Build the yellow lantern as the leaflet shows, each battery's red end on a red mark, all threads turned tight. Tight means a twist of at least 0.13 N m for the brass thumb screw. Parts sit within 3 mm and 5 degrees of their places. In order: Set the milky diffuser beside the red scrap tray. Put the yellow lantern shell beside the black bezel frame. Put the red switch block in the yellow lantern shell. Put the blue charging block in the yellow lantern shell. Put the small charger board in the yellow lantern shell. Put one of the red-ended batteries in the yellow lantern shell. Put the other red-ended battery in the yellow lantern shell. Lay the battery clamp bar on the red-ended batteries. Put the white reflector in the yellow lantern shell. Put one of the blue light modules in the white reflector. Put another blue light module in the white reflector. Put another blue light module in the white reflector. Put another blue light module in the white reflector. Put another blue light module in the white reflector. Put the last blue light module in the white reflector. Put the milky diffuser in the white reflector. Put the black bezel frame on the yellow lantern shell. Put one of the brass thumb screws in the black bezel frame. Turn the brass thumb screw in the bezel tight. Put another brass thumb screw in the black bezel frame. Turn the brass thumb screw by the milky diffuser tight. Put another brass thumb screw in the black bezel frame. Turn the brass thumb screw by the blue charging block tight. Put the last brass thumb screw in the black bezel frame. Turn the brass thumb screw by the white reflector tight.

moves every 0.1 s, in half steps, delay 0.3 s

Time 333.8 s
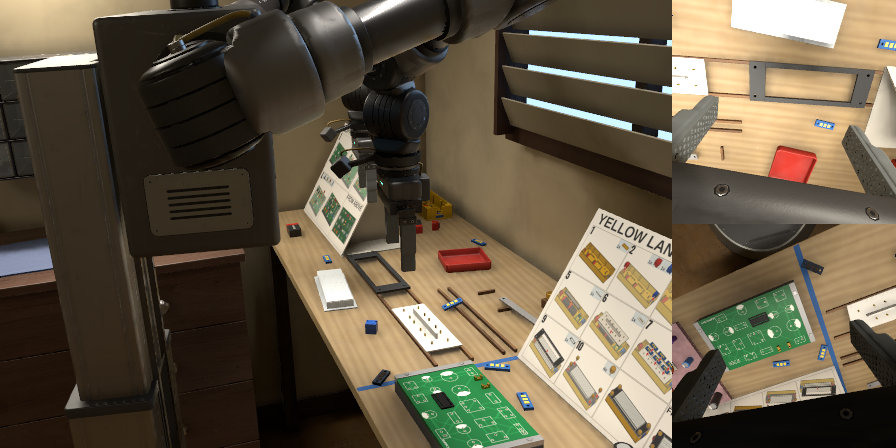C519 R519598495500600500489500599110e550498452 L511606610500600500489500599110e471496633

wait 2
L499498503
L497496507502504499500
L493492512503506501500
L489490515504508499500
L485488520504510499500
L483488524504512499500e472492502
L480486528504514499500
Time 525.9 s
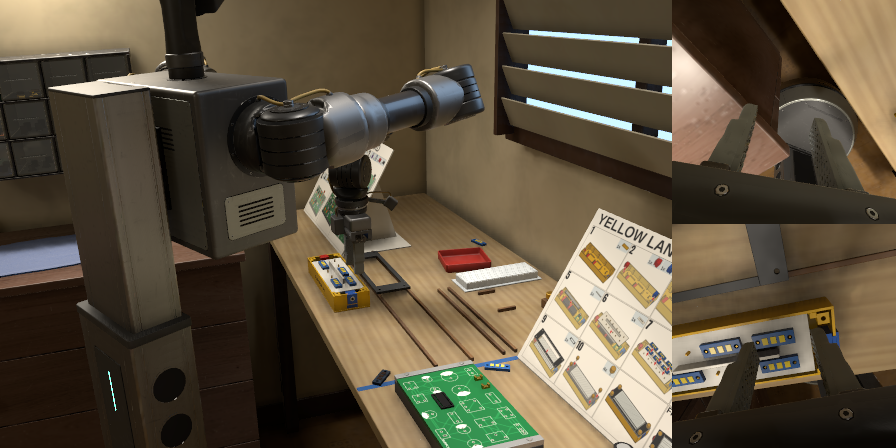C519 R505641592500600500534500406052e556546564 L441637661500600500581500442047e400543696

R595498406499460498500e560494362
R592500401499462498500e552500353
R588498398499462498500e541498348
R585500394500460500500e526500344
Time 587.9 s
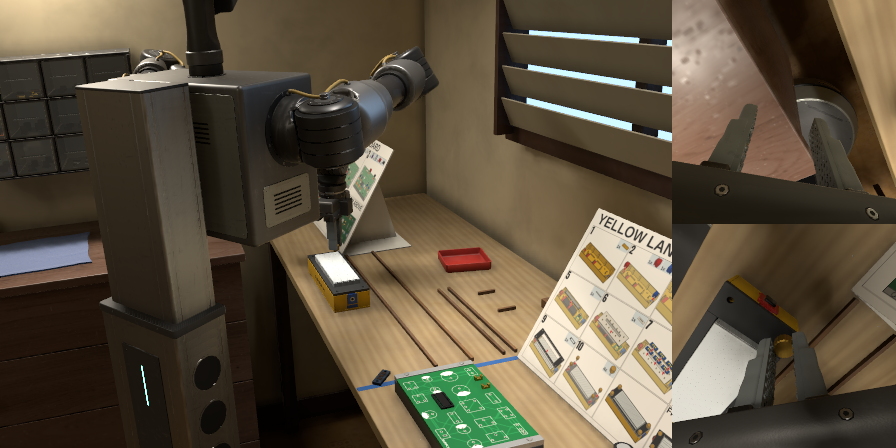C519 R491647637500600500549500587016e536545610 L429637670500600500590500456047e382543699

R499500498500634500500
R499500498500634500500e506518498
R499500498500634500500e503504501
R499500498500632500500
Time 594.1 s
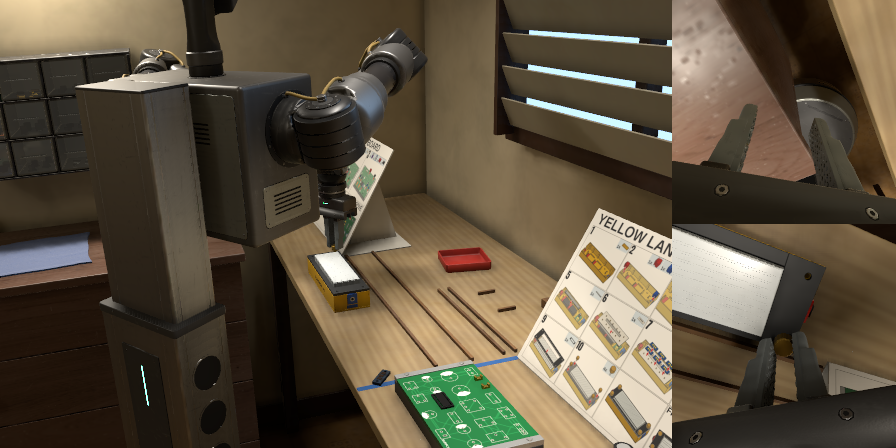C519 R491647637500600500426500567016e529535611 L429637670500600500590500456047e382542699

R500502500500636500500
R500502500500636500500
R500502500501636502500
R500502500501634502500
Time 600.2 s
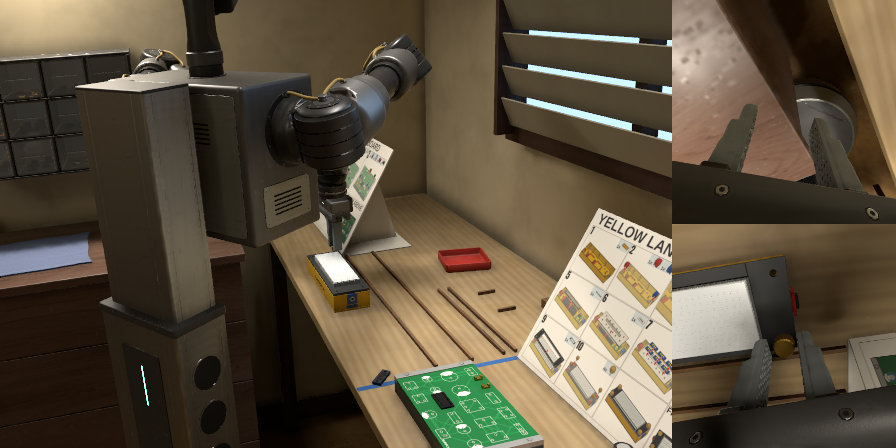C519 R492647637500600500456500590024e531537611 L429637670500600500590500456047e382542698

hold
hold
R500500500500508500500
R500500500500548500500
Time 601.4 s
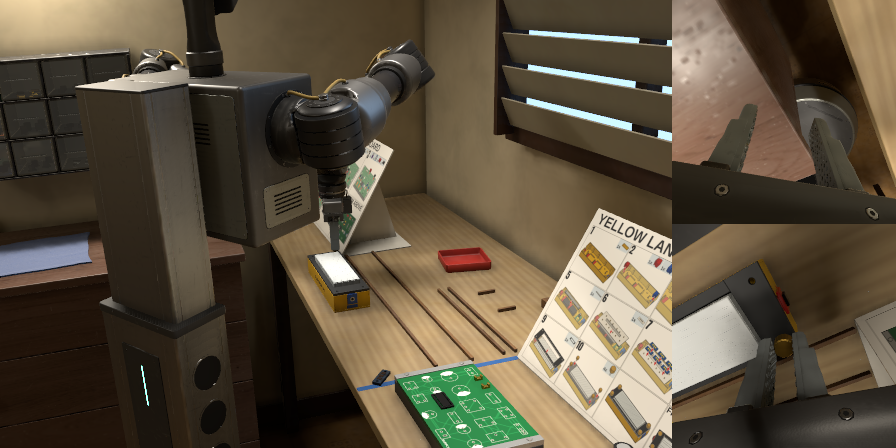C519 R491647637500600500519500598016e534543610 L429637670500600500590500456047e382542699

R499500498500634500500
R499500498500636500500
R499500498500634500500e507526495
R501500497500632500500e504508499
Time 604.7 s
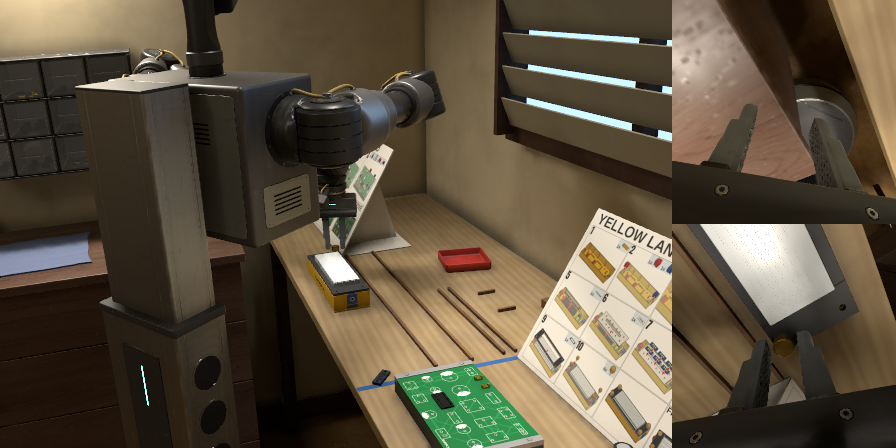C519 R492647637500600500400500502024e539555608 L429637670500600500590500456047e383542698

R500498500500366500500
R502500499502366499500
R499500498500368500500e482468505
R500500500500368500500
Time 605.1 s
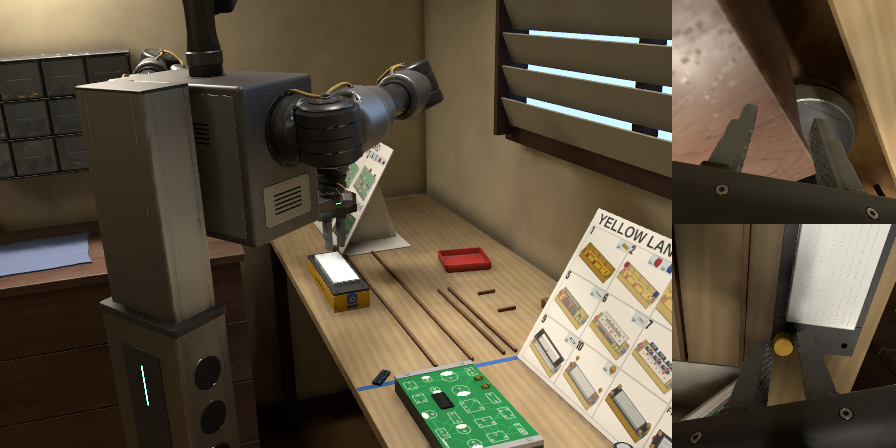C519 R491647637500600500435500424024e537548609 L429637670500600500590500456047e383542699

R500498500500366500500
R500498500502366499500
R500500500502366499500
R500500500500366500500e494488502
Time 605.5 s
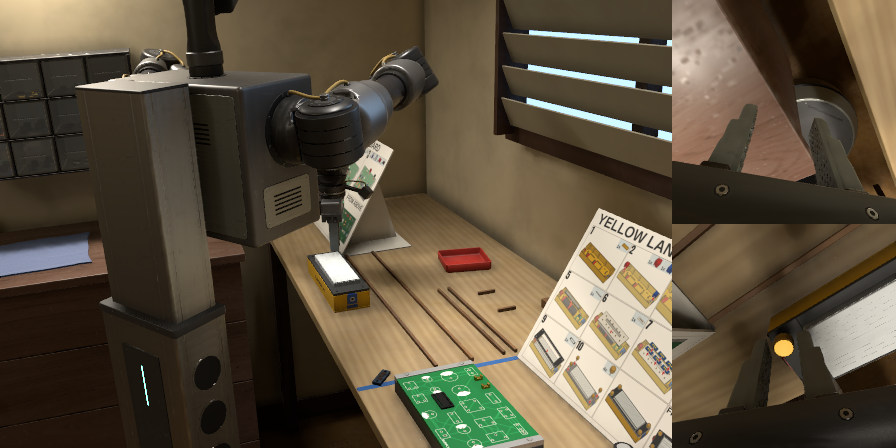C519 R491647637500600500504500400024e534543610 L429637670500600500590500456047e383542698

R500498500500368500500
R502500499500368500500e506500498
R502500499500366500500e502500499
R499500498500366500500e506506498
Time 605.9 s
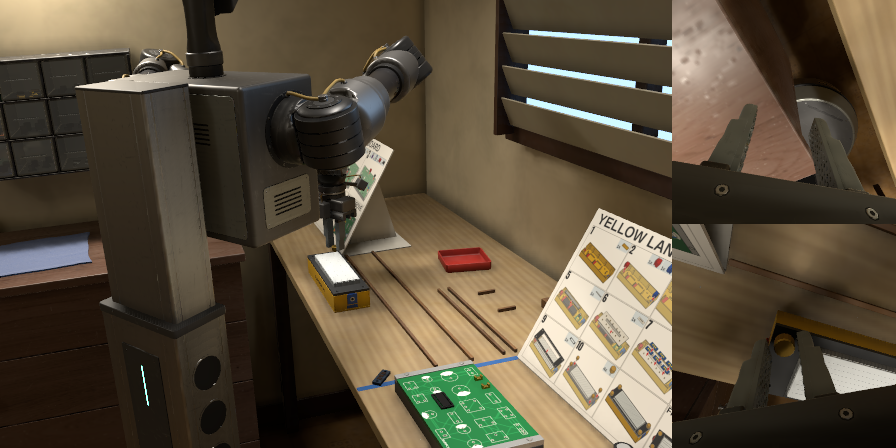C519 R491647637500600500579500438024e532539611 L429637670500600500590500456047e383542698

R500498500500366500500e502496499
R500500500500366500500e500498500
R500500500500368500500e500500500
R500500500500368500500e500500500
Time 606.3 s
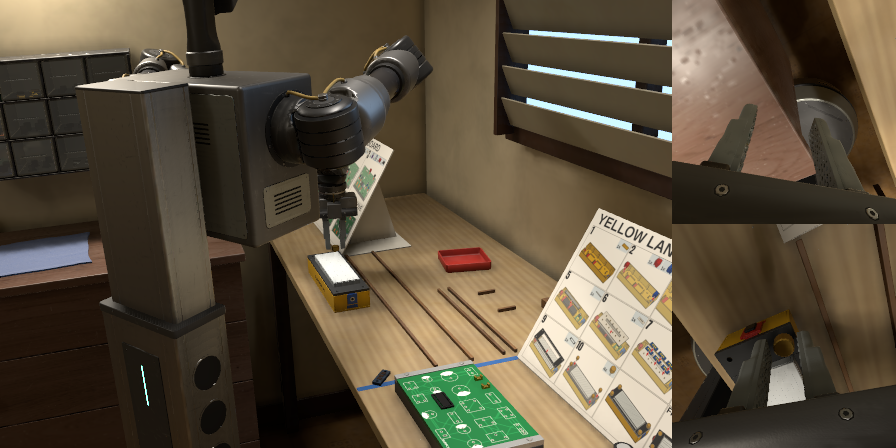C519 R492647637500600500598500519024e532539611 L429637670500600500590500456047e383542698

R500500500500366500500
R500500500500366500500e500498500
R500500500500366500500
R499500498500368500500e511508498
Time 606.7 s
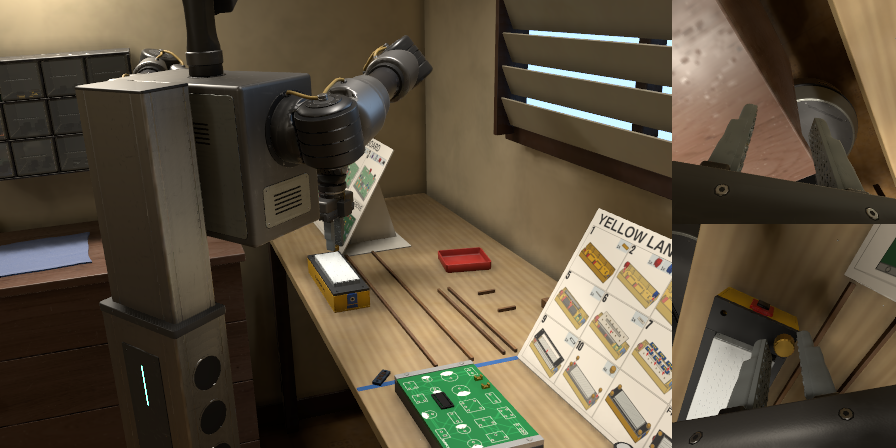C519 R491647637500600500540500592024e531538611 L429637670500600500590500456047e383542698

R500498500500366500500
R499500498500392500476
R503500501500438500500
R500500500
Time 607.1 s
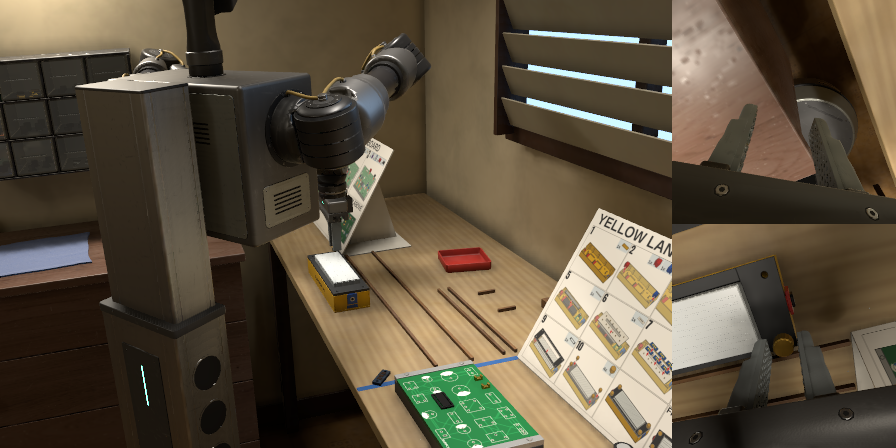C519 R492647637500600500466500594024e531538611 L429637670500600500590500456047e383542699

hold
hold
hold
R500500500500526500500
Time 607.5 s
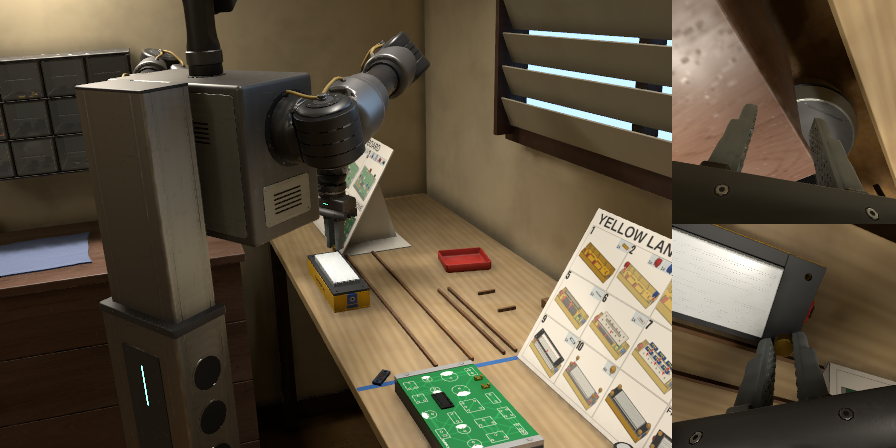C519 R491647637500600500426500567017e530537611 L429637670500600500590500456047e383542699

R500500500500572500500
R500500500500612500500
R500500500500628500500
R500500500500634500500
R500500500500634500500
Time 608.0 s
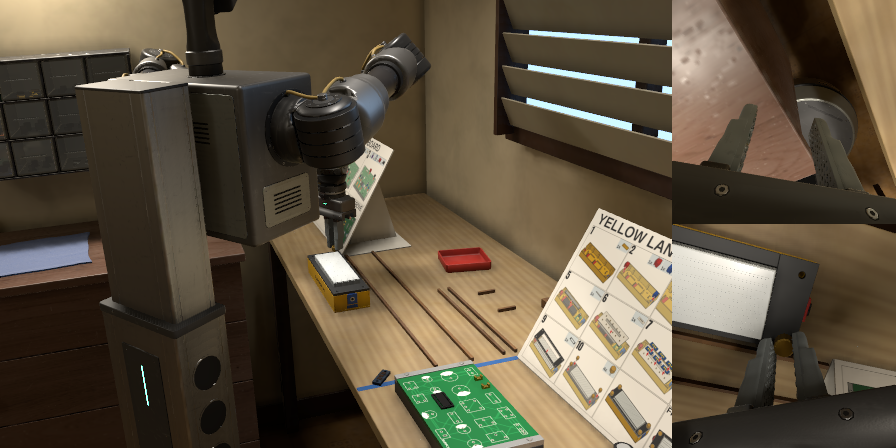C519 R491647637500600500447500585016e532540611 L429637670500600500590500456047e383542699

R500500500500634500500
R500500500500634500500
R500500500500632500500e514528495
R500498500500632500500
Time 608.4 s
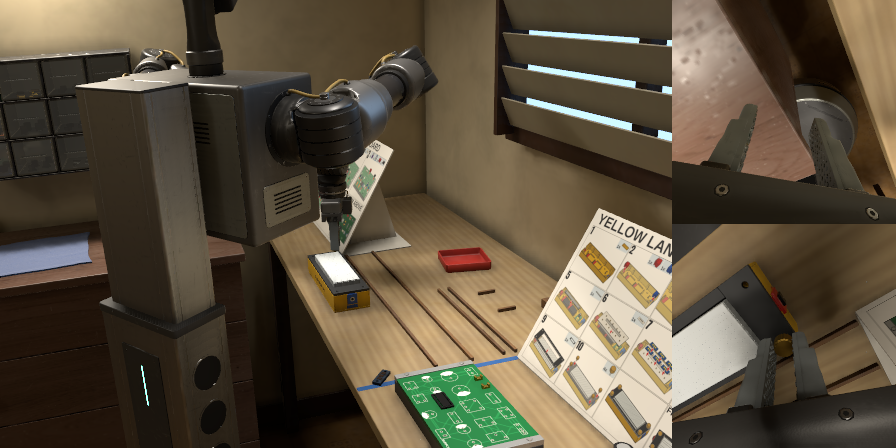C519 R492647637500600500529500596016e536546610 L429637670500600500590500456047e383542699

R500498500500632500500
R500500500500634500500e509526496
R499500498500634500500e502506499
R499498498500634500500
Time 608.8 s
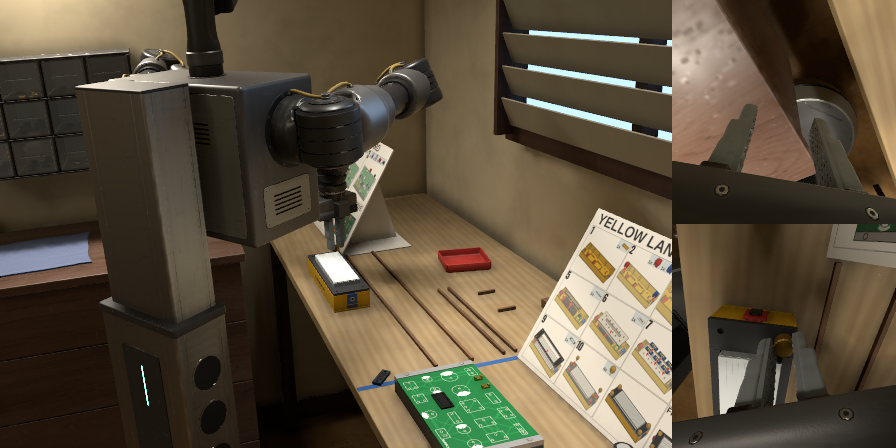C519 R492647637500600500587500550016e538550609 L429637670500600500590500456047e382542698

R499500498500632500500e498492501
R500500500500634500500e500500500
R500500500500634500500e500500500
R500500500500636500500e500500500
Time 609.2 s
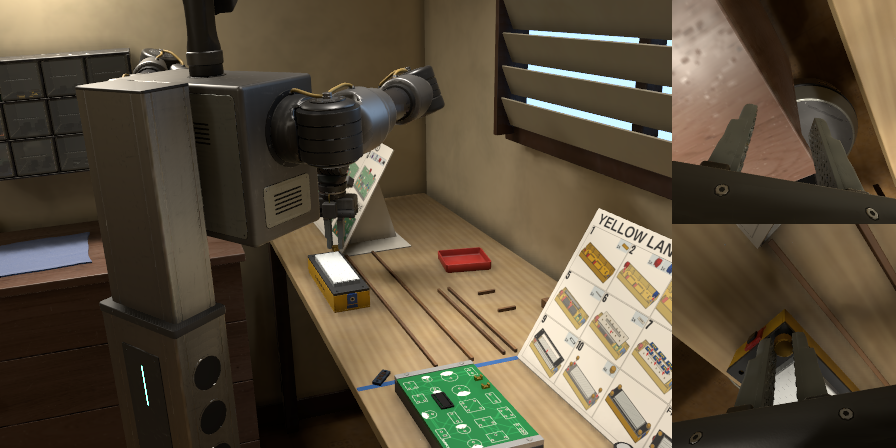C519 R492647637500600500590500457016e539553609 L429637670500600500590500456047e383542699

R500498500500634500500
R500500500500632500500e498494501
R500500500500632500500e501500502
R500500500500634500500e498496501
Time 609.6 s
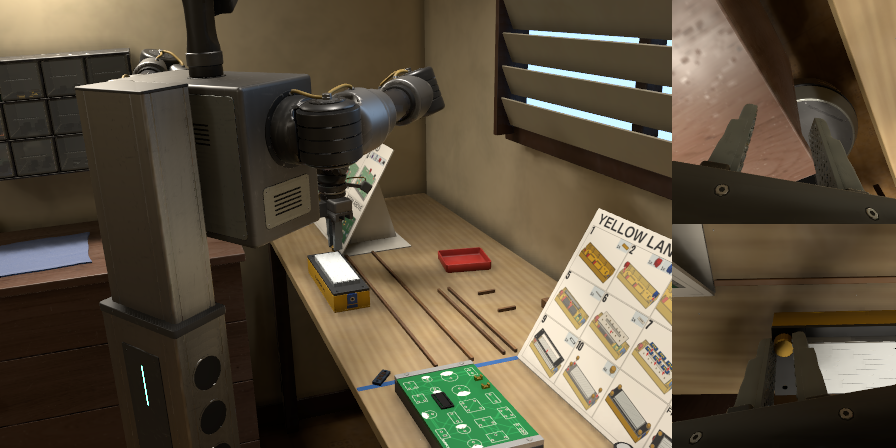C519 R492647637500600500536500407016e539553609 L429637670500600500590500456047e382542698

R500500500500634500500e501498502
R500500500500634500500
R500500500500632500500e500494500 Le502502499
R500500500501632502500
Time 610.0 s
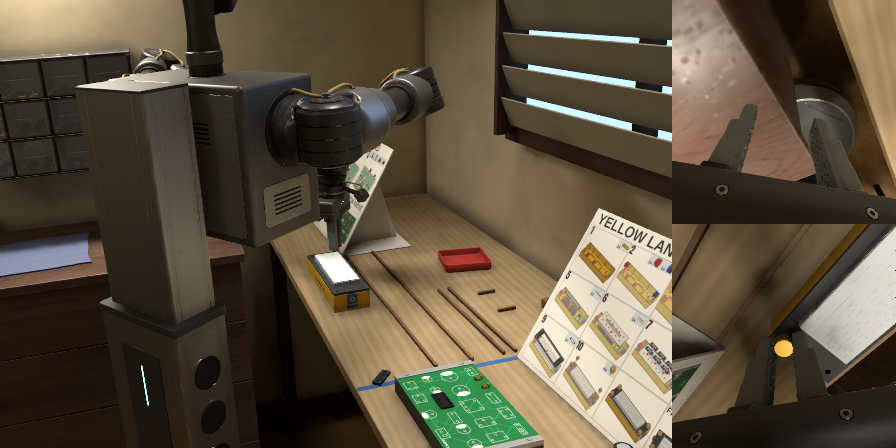C519 R492647637500600500444500417016e538553609 L429636670500600500590500456047e383542699

R500498500501610502500e502502499 Le502500499
R500498500500564500500
hold
hold
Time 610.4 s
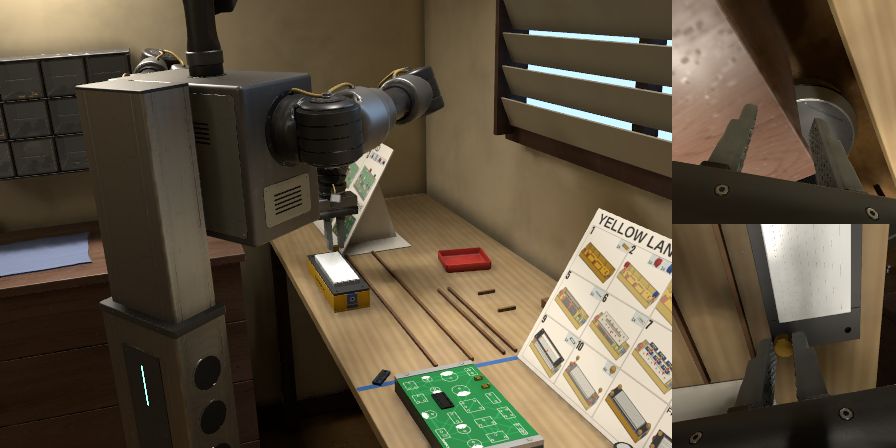C519 R492647637500600500403500478016e538553609 L429637670500600500590500456047e383542699

hold
hold
hold
hold
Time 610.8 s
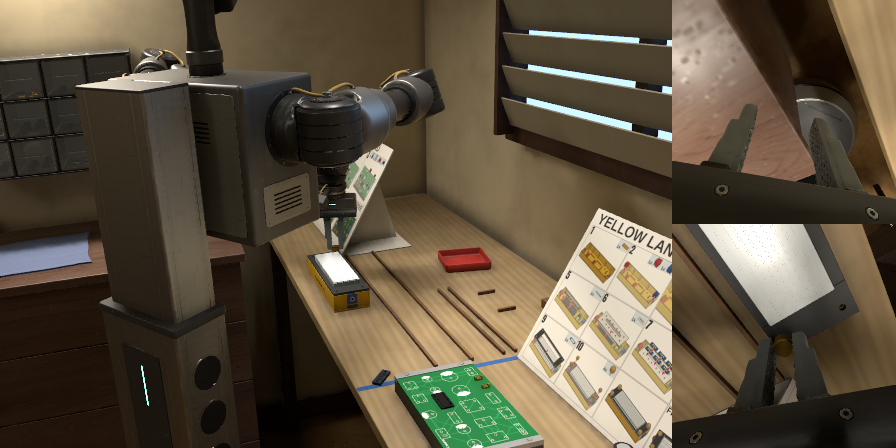C519 R492647637500600500400500506016e539554609 L429637670500600500590500456047e383542699

hold
R500496500500500500510
R500496500500500500508
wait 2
R500502500500474500500
R500502500500432500500
R500500500500394500500
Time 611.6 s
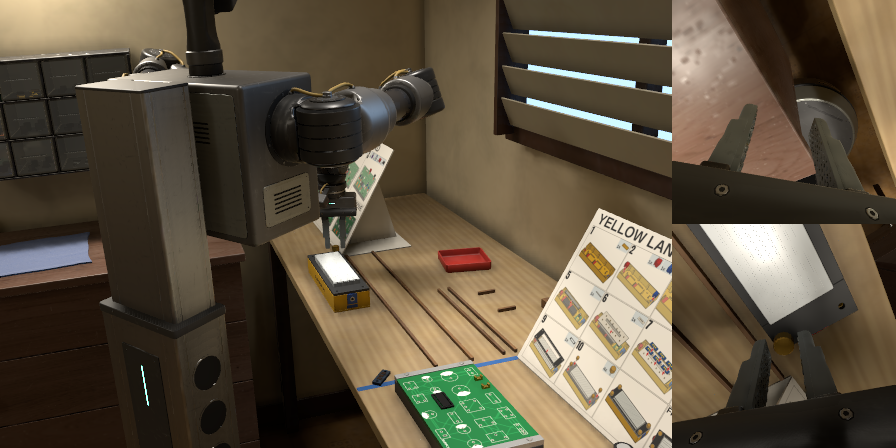C519 R492647637500600500400500506024e539554609 L429637670500600500590500456047e383542699

R499498498500376500500e491470504
R499498498500374500500
R500500500500372500500
R500500500500372500500e486468505
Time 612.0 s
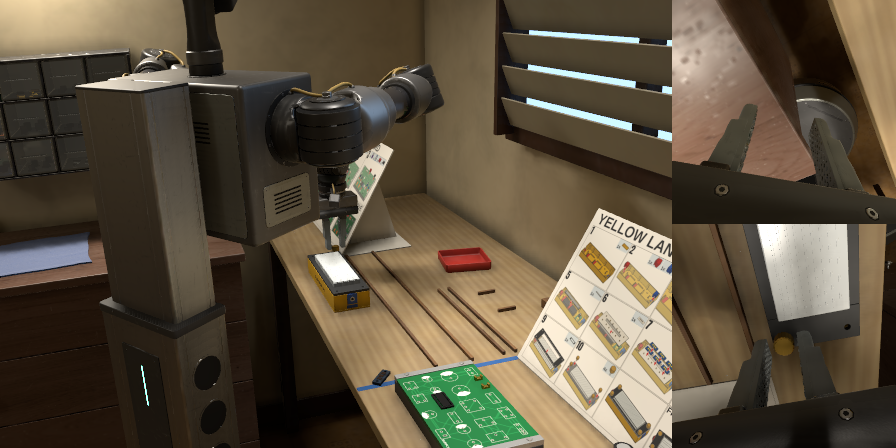C519 R492647637500600500412500452024e538551609 L429637670500600500590500456047e383542699

R502500499500372500500
R500498500500372500500
R500500500500372500500e485470503
R500498500500374500500
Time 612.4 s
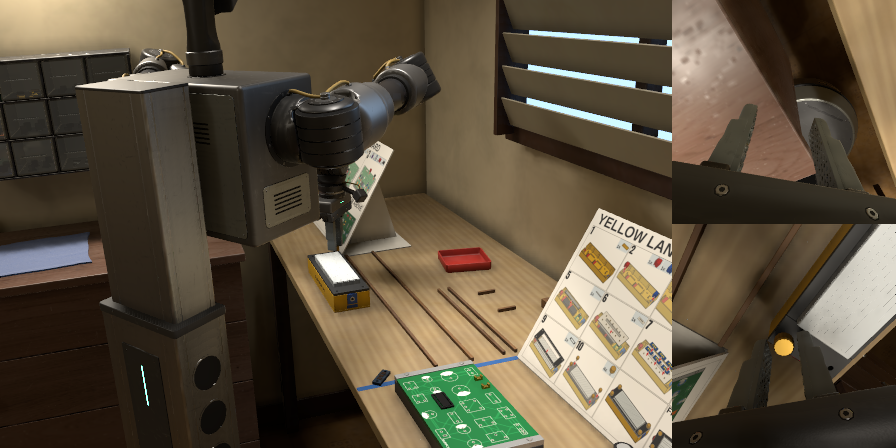C519 R492647637500600500476500403024e535545610 L429637670500600500590500456047e383542699

R502500499500372500500
R500498500500374500500e489486502
R499500498500372500500
R500500500501372502500e500500500
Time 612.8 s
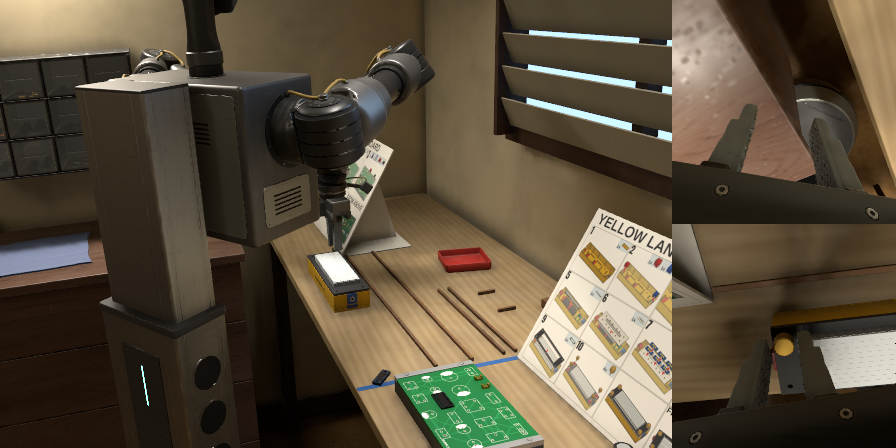C519 R492647637500600500554500416024e532539610 L429637670500600500590500456047e383542698

R502500499501372502500e502498499
R500500500501372502500e506506498
R500498500502372499500e500500500
R500498500502372499500e500500500
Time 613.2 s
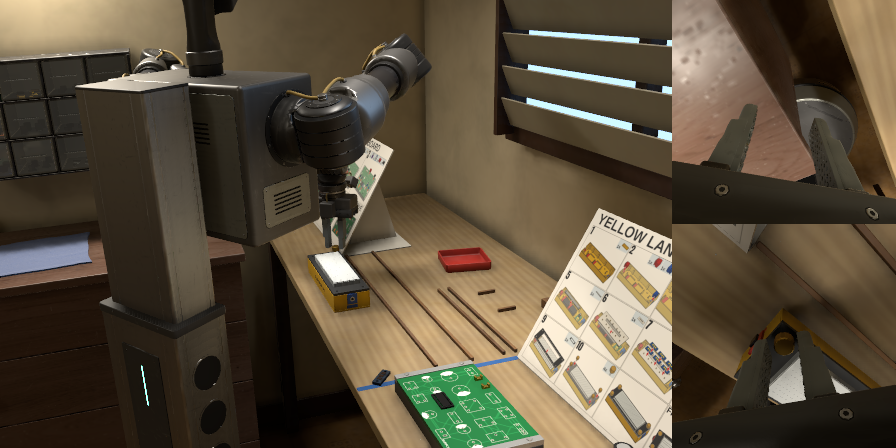C519 R491647637500600500596500473024e531538611 L429637670500600500590500456047e383542698

R500498500500372500500e500498500
R500500500500372500500e500500500
R500500500500372500500e500502500
R502500499500372500500
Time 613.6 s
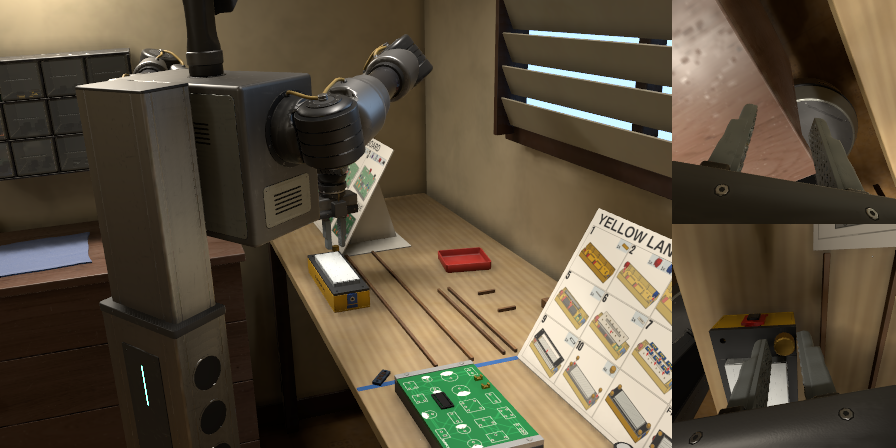C519 R492646637500600500585500552024e532538611 L429637670500600500590500456047e383542699

R500500500500372500500e500498500
R499500498500396500476
R499500498500442500500
hold
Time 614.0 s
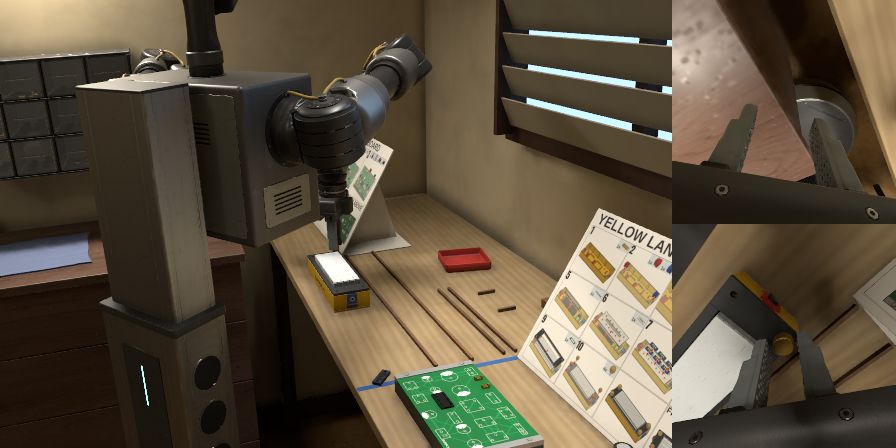C519 R492647637500600500520500598024e531538611 L429637670500600500590500456047e383542698

R500500500
hold
hold
R500500500500524500500
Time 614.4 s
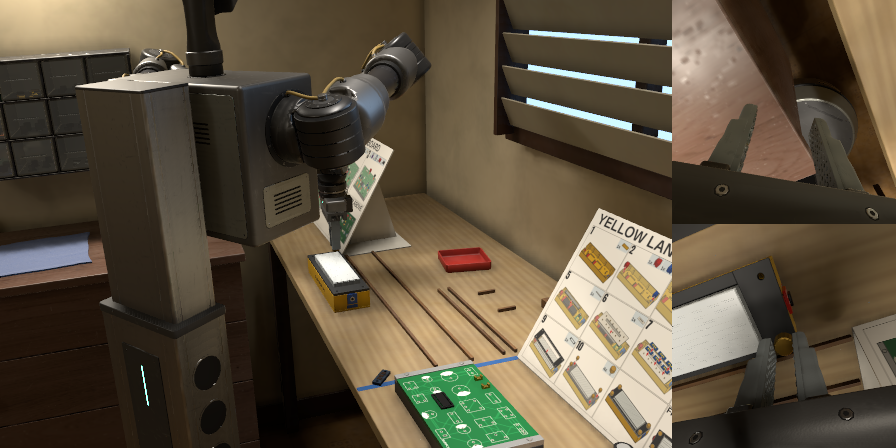C519 R492647637500600500484500599016e531537611 L429637670500600500590500456047e383542698

R500500500500568500500
R500500500500606500500
R500500500500624500500
R500500500501626502500
R500500500500628500500
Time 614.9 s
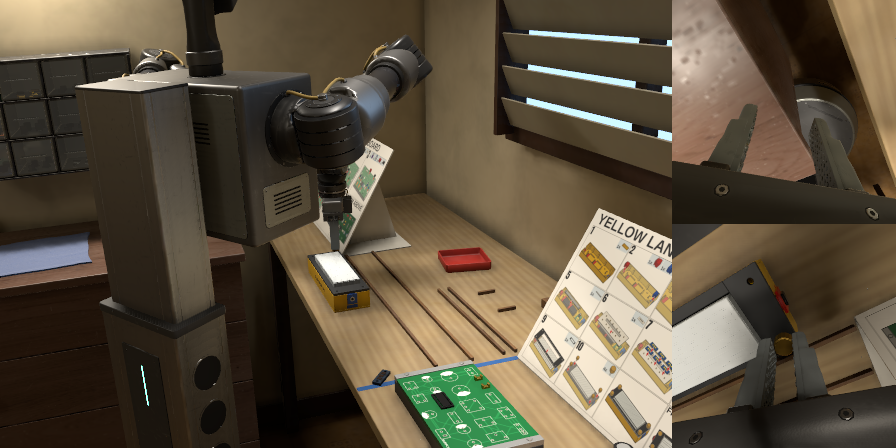C519 R492647637500600500509500600016e532539611 L429637670500600500590500456047e383542699

R500500500500628500500
R500500500500628500500
R499500498500628500500
R499500498500628500500
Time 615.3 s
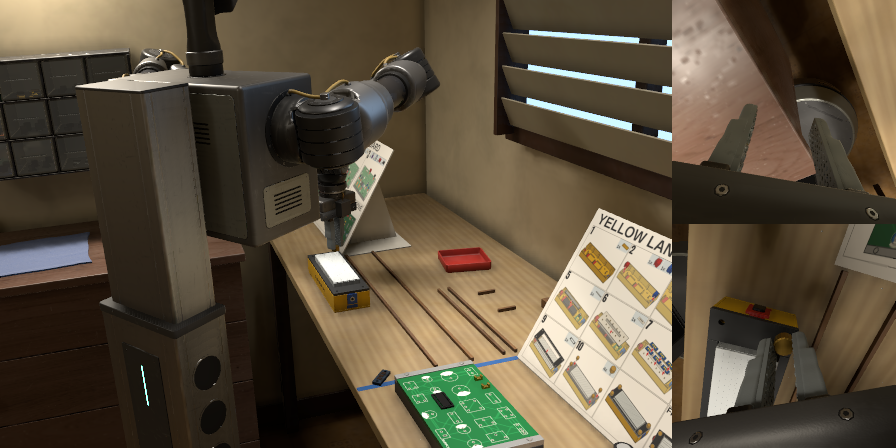C519 R492647637500600500585500553016e536546610 L429637670500600500590500456047e383542698

R499500498500628500500
R500500500500628500500e508514497 Le498500501
R500500500501626502500e502498499 Le500500500
R500500500500626500500
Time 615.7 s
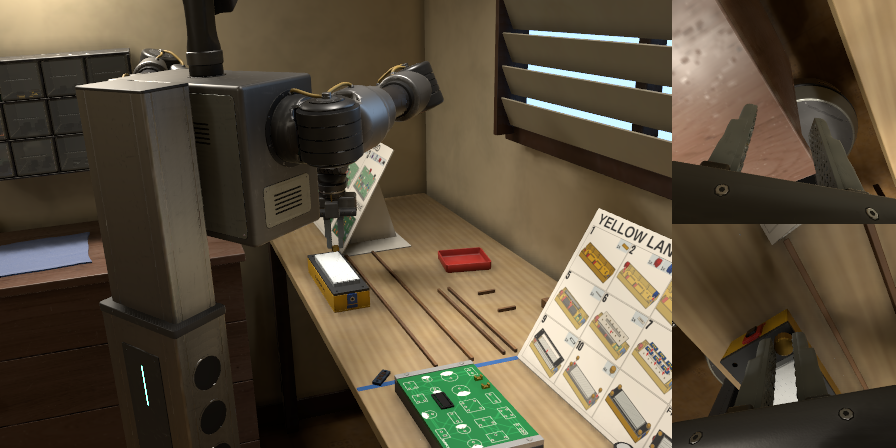C519 R492647637500600500596500473016e538552609 L429637670500600500590500456047e383542698

R500500500500626500500e498494501
R500500500498628501500
R500500500499626503500e500498500 Le502500499
R499500498500628500500e503500501
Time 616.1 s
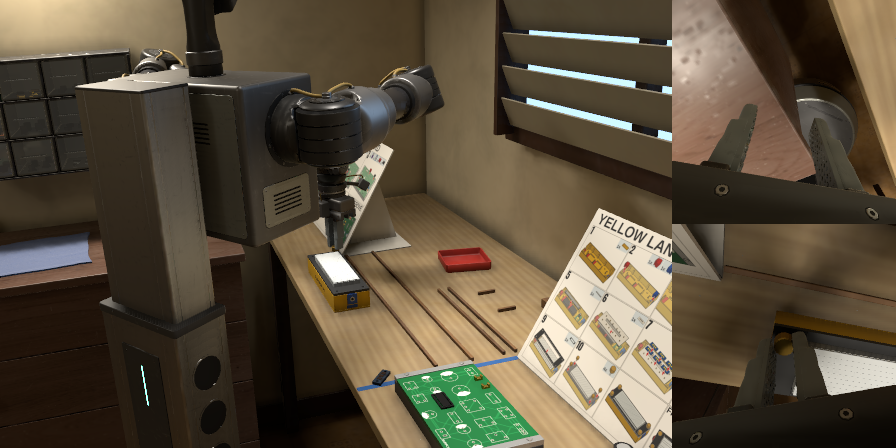C519 R492647637500600500556500417016e539552609 L429637670500600500590500456047e382542699

R500500500500612500500
R500500500500490500500
hold
hold
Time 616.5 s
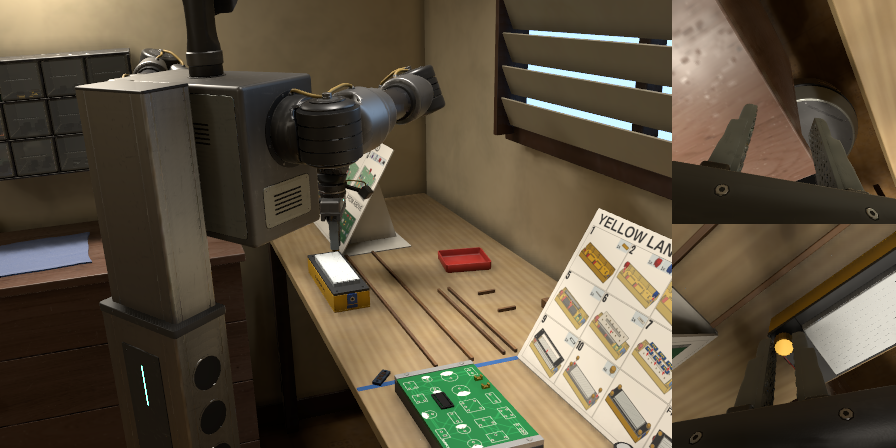C519 R492647637500600500477500403016e539552608 L429637670500600500590500456047e383542698

hold
hold
R500500500500516500500
R500500500500532500500
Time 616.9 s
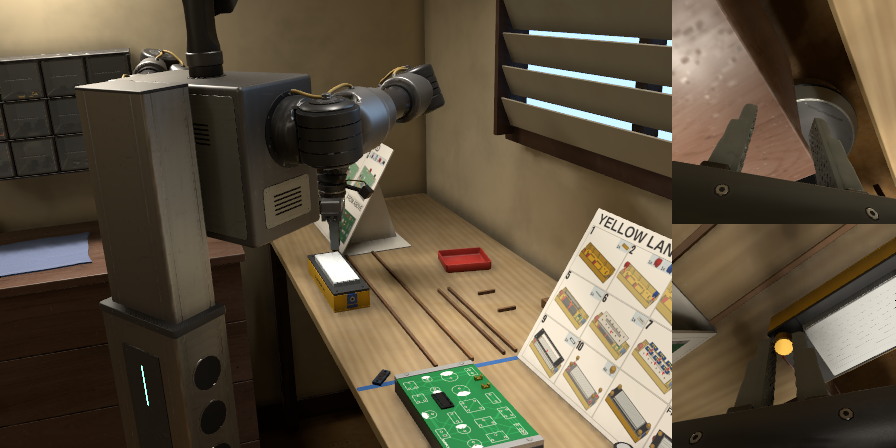C519 R492647637500600500491500400016e539552609 L429637670500600500590500456047e382542698

R500500500500546500500
R500500500500548500500e498492501
R500500500500548500500
R500500500500548500500
R500500500500546500500
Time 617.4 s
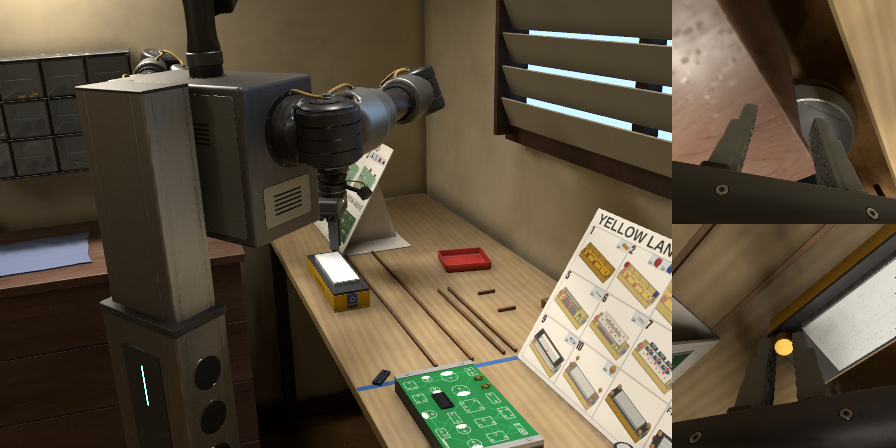C519 R492647637500600500472500404016e539553608 L429637670500600500590500456047e382542698

R502500499500544500500
R500500500500530500500
hold
hold
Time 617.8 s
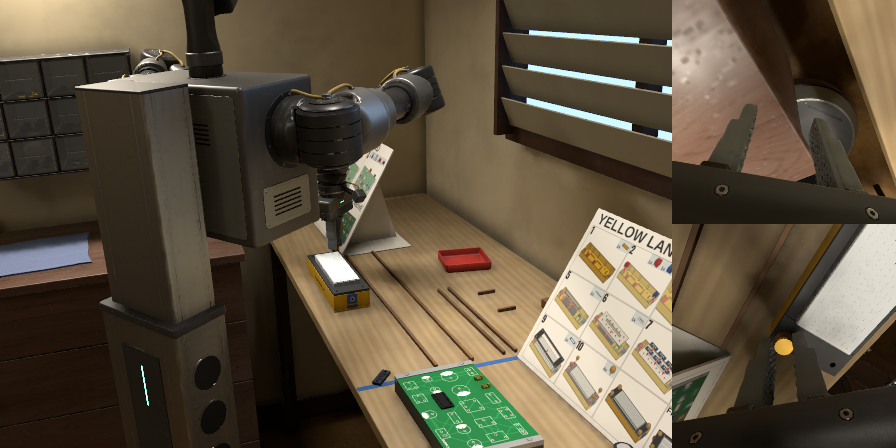C519 R492647637500600500447500415017e539553608 L429637670500600500590500456047e382542698

hold
hold
R500500500500508500500
R500500500500514500500
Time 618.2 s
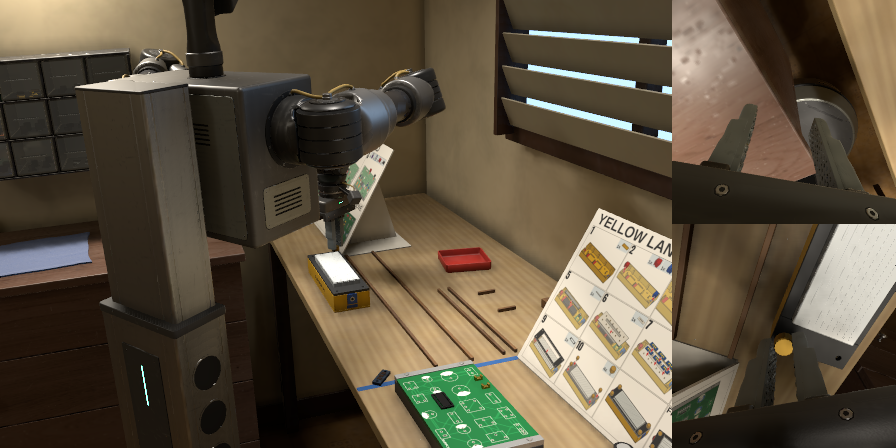C519 R492647637500600500437500423016e539554608 L429637670500600500590500456047e382542698

R500500500500514500500
hold
hold
hold
hold
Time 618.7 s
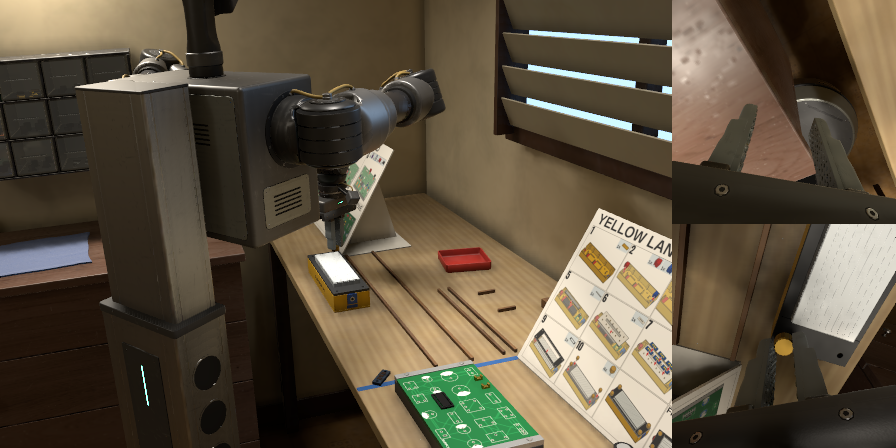C519 R492647637500600500432500427016e539554608 L429637670500600500590500456047e382542698

hold
R500502500
hold
hold
R500502500500508500500
R500502500500514500500
R500502500500514500500
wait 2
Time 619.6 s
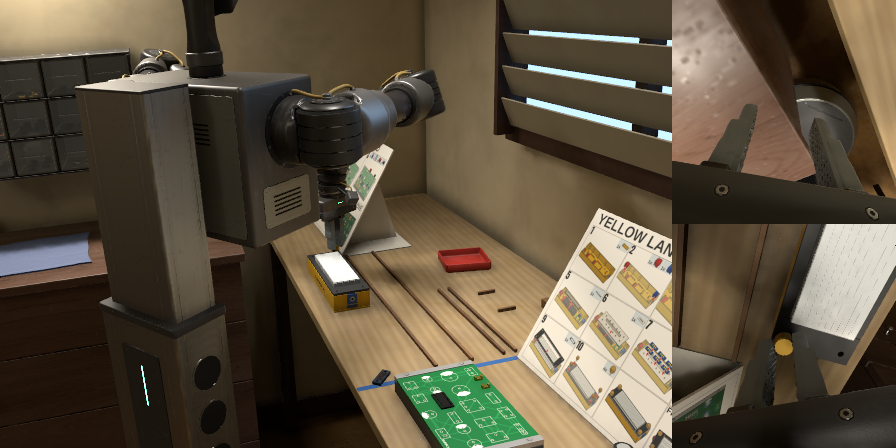C519 R492647637500600500430500429016e539554608 L429637670500600500590500456047e382542698

hold
R502502499500500500510
R502502499500500500508
hold
hold
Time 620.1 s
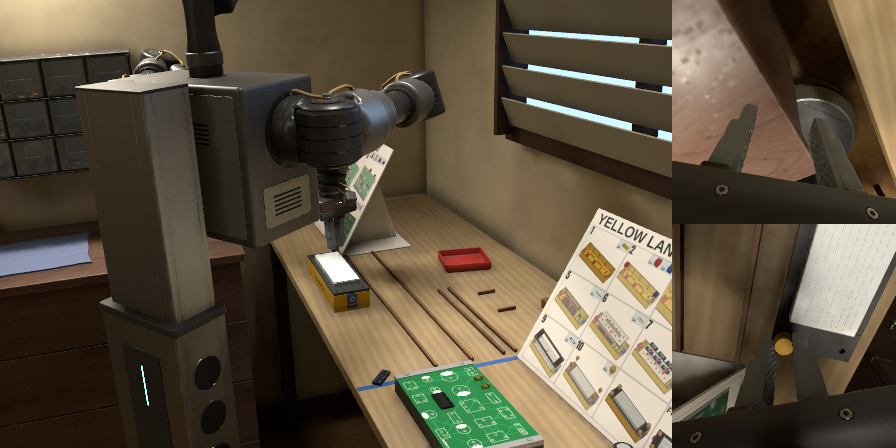C519 R492647637500600500427500432016e539555608 L429637670500600500590500456047e382542698

hold
hold
R502472499e500454500
R510450493e504430495
R541442472498494497500e533426477
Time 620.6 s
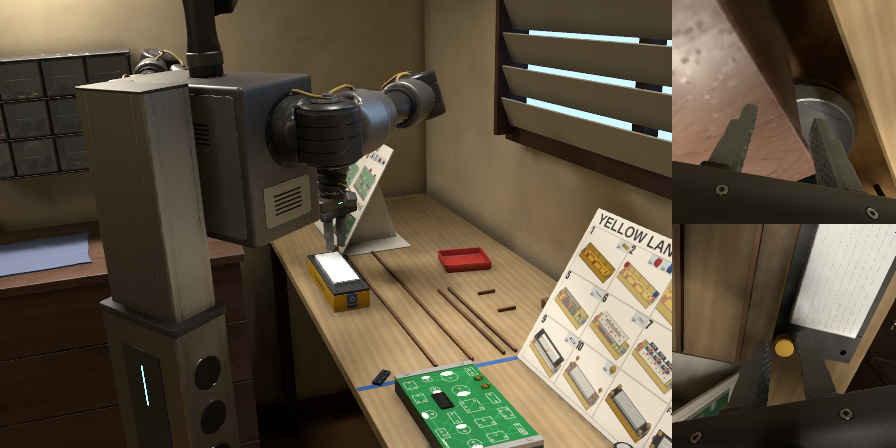C519 R492647637500600500427500432024e539555608 L429637670500600500590500456047e382542698

R578460444497490495500e563454457
R612480426496488491500e581466442
R623496418496486491500e580458436
R624504415495486489500e573460433
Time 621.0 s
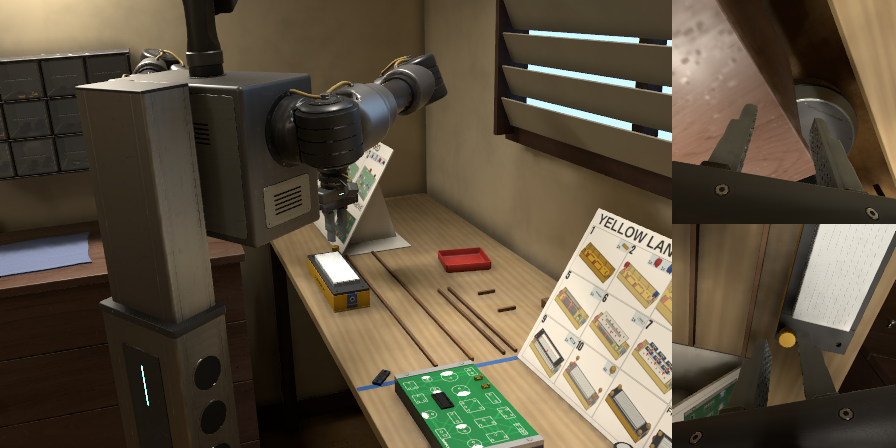C519 R496639634501600500428501431024e544544605 L429637670500600500590500456047e383542698

R622502416493484490500e574470427
R620502417493486490500e574480420
R624502415493486490500
R625504414495486489500
